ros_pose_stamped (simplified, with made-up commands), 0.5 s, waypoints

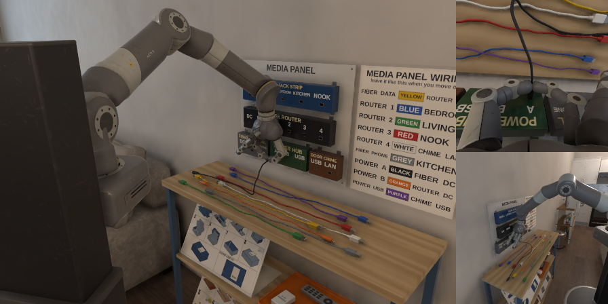R 697 -311 111, 17 -4 -98, 50 86 5, 0, tips 0 -12 159, 30 126 155, 0 10 160, -30 126 155. Base. Camera -561 -465 582, 92 23 -33, 23 -97 -3
pose: {position: {x: 0.6971, y: -0.3114, z: 0.1108}, orientation: {x: 0.261, y: 0.961, z: 0.002, w: 0.087}}
gripper: {position: 0.0000}
thumb: {thumb_x: 0.0000, thumb_y: -0.0118, thumb_z: 0.1586}
index: {index_x: 0.0303, index_y: 0.1263, index_z: 0.1554}
middle: {middle_x: 0.0000, middle_y: 0.0099, middle_z: 0.1604}
ring: {ring_x: -0.0303, ring_y: 0.1263, ring_z: 0.1551}
base: {forward: 0.0000, left: 0.0000, turn_left: 0.000}

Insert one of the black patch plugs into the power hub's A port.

pose: {position: {x: 0.7065, y: -0.3177, z: 0.1149}, orientation: {x: 0.257, y: 0.960, z: -0.002, w: 0.106}}
thumb: {thumb_x: 0.0000, thumb_y: 0.0002, thumb_z: 0.1506}
index: {index_x: 0.0303, index_y: 0.1266, index_z: 0.1551}
middle: {middle_x: 0.0000, middle_y: -0.0135, middle_z: 0.1441}
ring: {ring_x: -0.0303, ring_y: 0.1262, ring_z: 0.1551}
base: {forward: 0.0001, left: 0.0000, turn_left: 0.000}
